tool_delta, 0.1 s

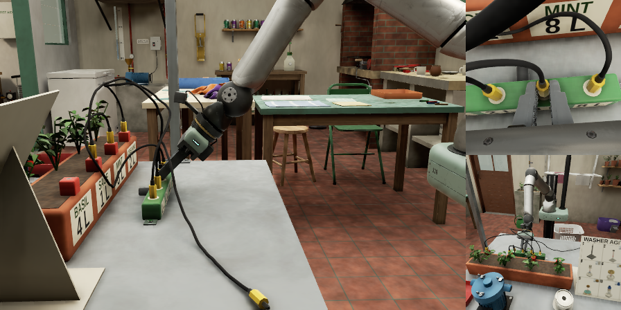R -154 262 923, -70 71 -2, -3 0 100, 13. Base. Camera 316, 0 24 97, 100 1 0

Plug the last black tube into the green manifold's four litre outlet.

R501500499500501500512 B500500500
